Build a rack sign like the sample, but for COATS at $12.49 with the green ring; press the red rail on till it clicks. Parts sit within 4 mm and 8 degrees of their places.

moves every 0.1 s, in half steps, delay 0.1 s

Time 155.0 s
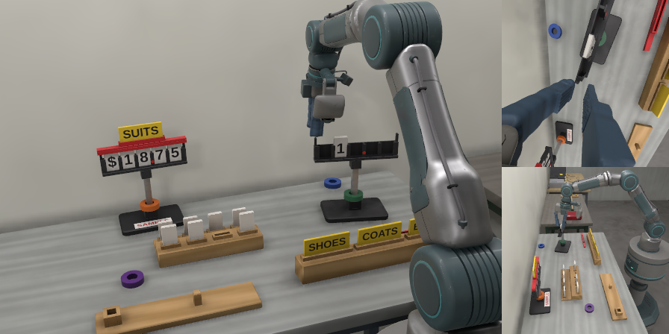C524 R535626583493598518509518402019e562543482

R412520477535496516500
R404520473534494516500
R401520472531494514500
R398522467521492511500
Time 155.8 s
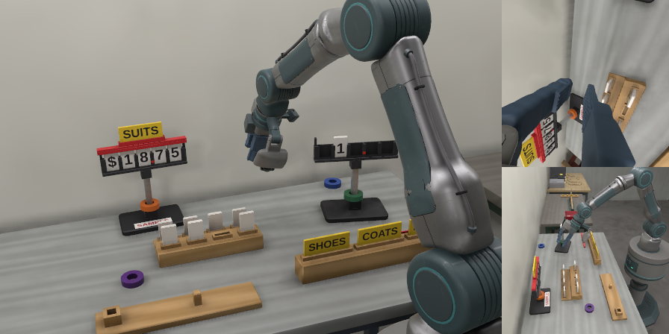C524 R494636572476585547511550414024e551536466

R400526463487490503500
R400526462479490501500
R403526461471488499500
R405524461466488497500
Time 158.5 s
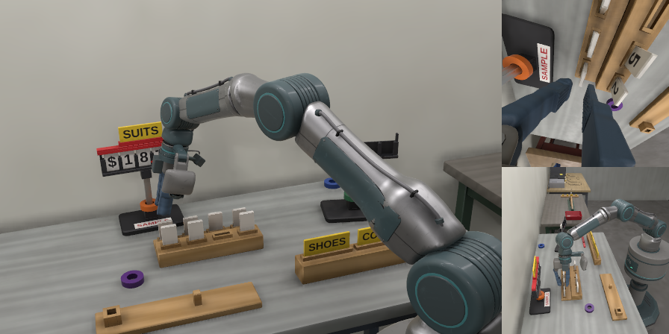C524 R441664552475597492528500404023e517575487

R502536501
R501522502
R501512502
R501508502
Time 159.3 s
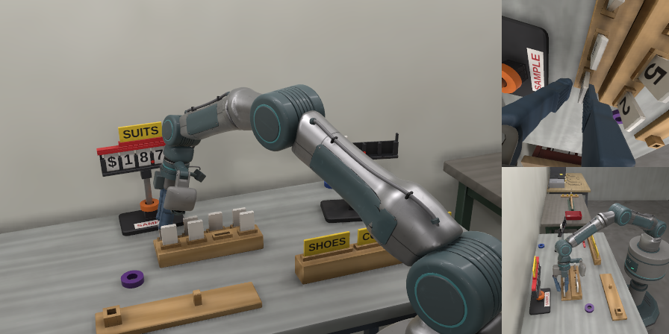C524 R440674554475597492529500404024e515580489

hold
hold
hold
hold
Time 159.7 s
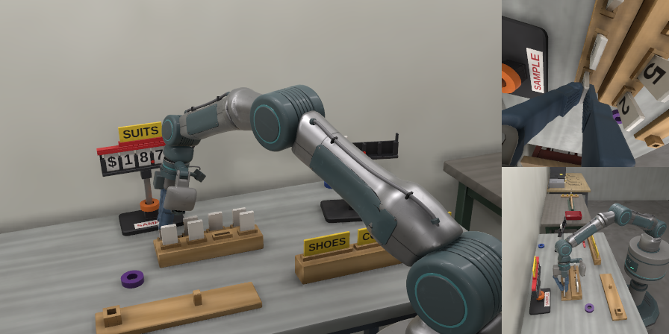C524 R440674553476597492529499404006e515580489

R502480499
R504458499
R508428500502504501500
R515408500504508501500
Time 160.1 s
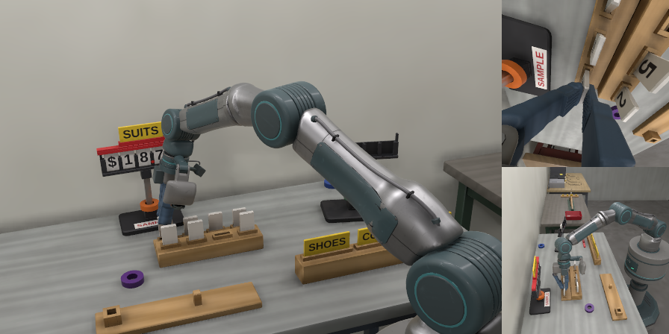C524 R441669554475597492529500404006e516578489

R529392506510524503500
R542390512516540502500
R554400516519548506500
R560418520521548509500
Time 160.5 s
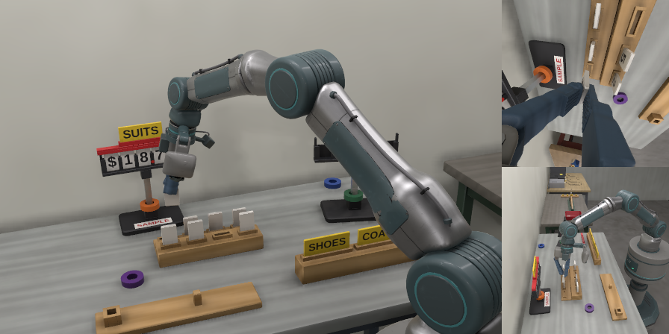C524 R447647556473596506508508401006e523562482

R567436524519548513500
R570446523518548516500
R577456523516550517500
R577460523511550518500
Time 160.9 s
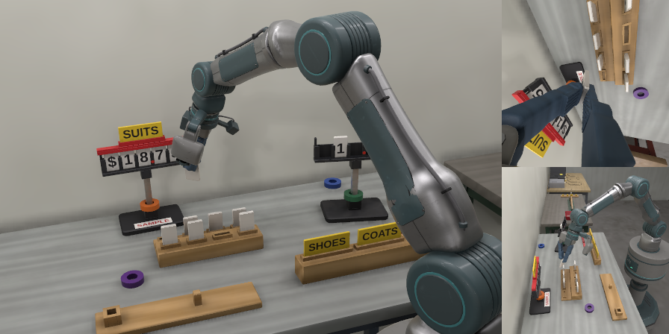C524 R461634561470591529472521406006e535545471

R579468525508548521500
R581474524503548520500
R581476522496550520500
R581478519490550518500
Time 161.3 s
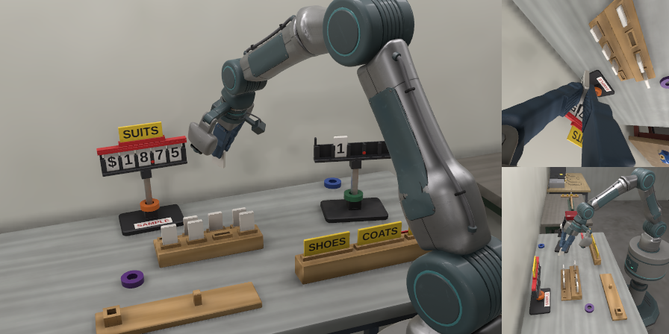C524 R477628566470585544438517424006e545537464

R580480520487550520500
R579478519488550520500
R578478518488548518500
R578478519488548519500
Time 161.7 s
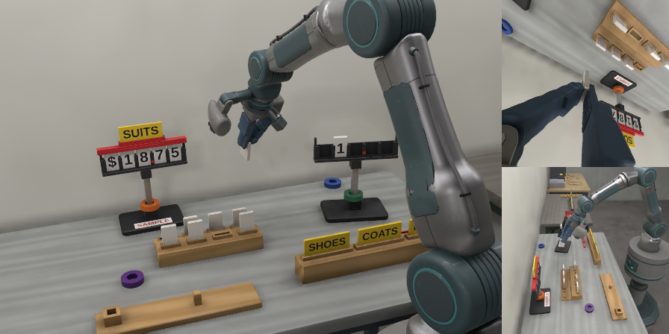C524 R494624571474585546413501451006e552533462

R577480520490550520500
R576480519491550520500
R576478517492550519500
R574480518492550519500
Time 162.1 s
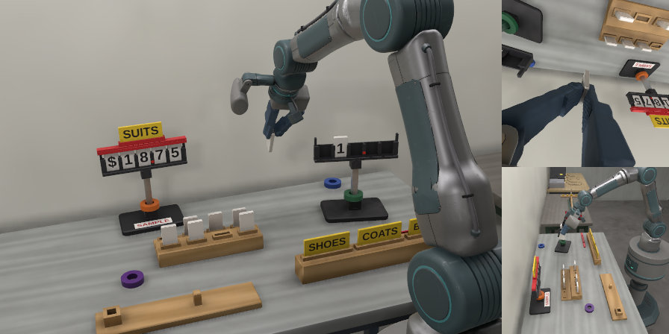C524 R510620575479585548402484485006e558531461

R576480520492550520500
R577478519492548521500
R578478519492548520500
R579478519494550519500
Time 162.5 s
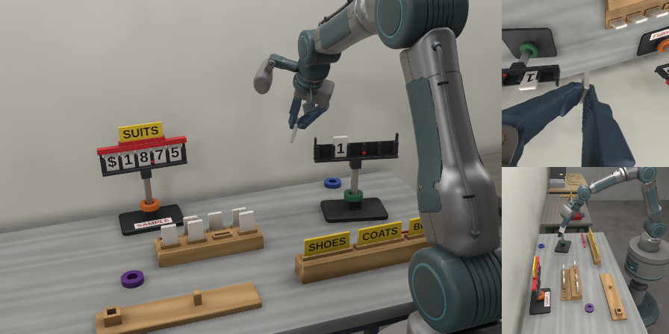C524 R526617579483585549407469521006e563530460

R579478518492550517500
R580478517489550516500
R580480518484550512500
R580480517480548505500
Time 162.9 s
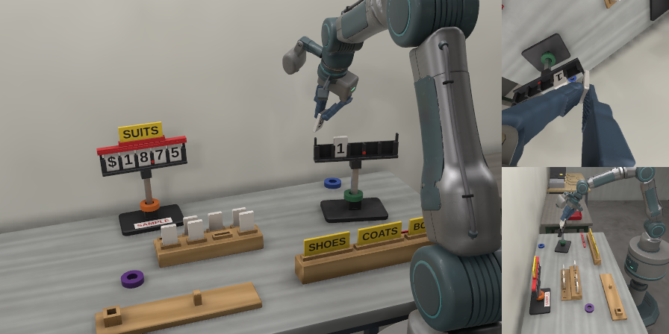C524 R543612584490587548426461555006e567530461

R581480515477548501500
R581480513474548497500
R582480514474548492500
R583482515474548490500
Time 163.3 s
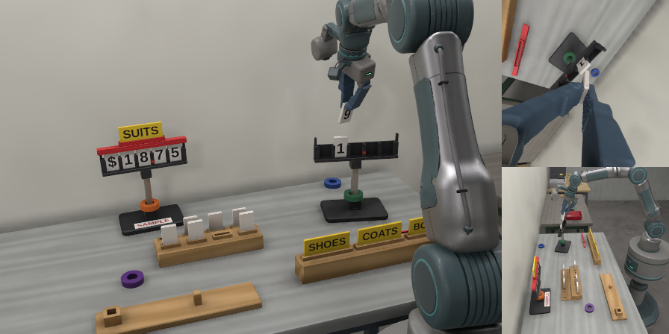C524 R560609588504595532451473583006e569535470

R590488515477548487500
R593498515478546485500
R585516514482540484500
R569536512486534487500
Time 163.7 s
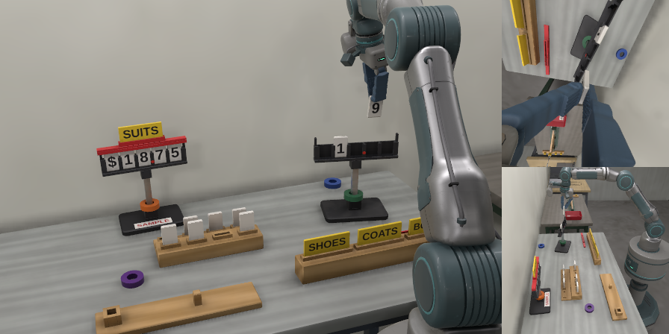C524 R579608591519597512481492598006e571546486

R542544506493520491500
R516540499498508496500
R502526496500502498500
R500514498
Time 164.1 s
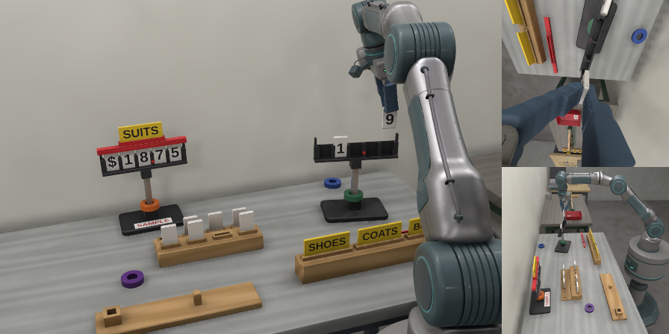C524 R587617593525597504494498600006e573554494

hold
R498500498
hold
hold
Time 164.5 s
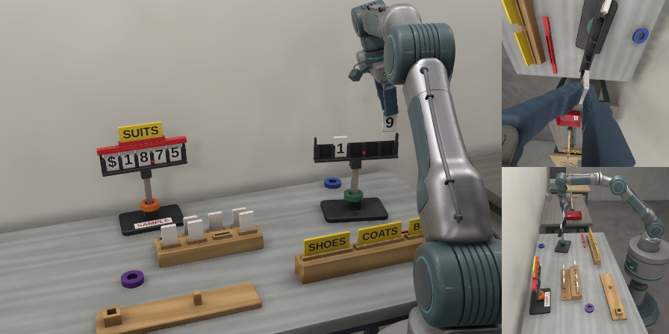C524 R587618593526597504494498600006e573554495

hold
hold
R498496496
R496496494
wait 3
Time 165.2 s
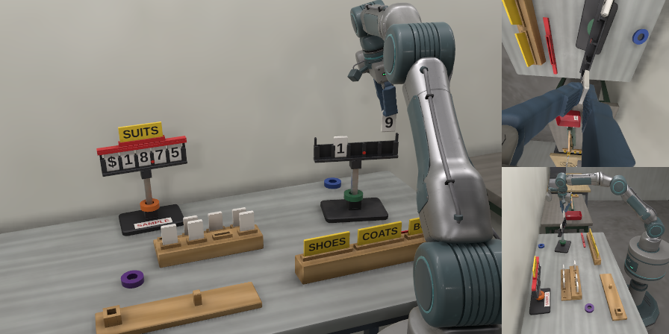C524 R586618593526597504493498600006e573554494

R498510498502498500500
R498522498
R498528498
R498524498502500500500
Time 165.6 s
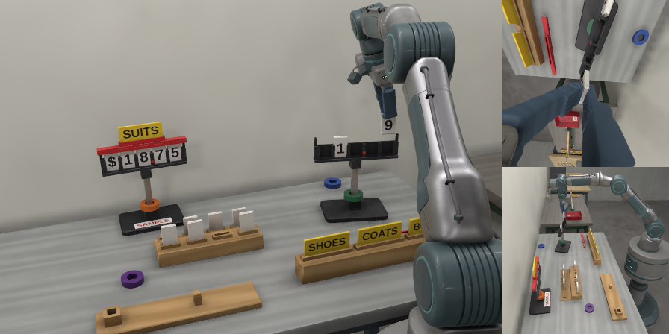C524 R586621593526597505493497600006e573554494

R500520496
R500514496
R500520496
R498528498
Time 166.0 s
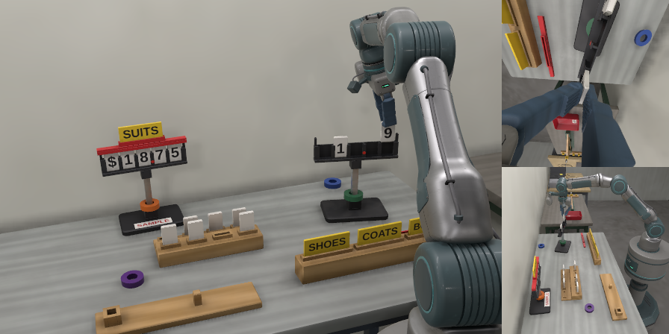C524 R586626593526597505493496600006e573553494

R498532498
R498530496
R500522496
R500510496
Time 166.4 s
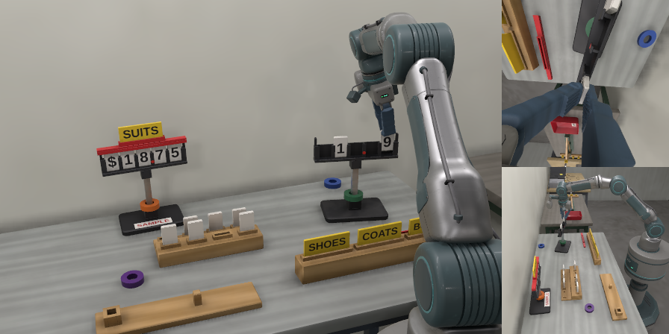C524 R586633593526597505493496600006e573554495

R500502498
hold
hold
hold
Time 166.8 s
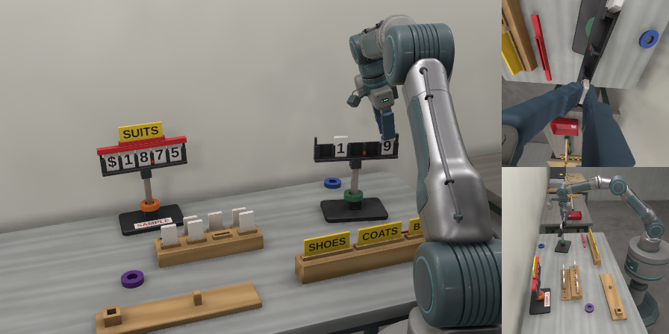C524 R586635593525597505493496600006e573555495

R498496496500500500514
hold
hold
hold
hold
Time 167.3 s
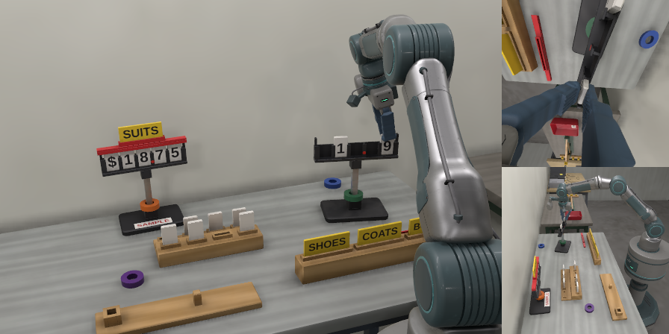C524 R586634593525597505493497600020e573554495

hold
R500488498
R500470502
R490452499502500500500
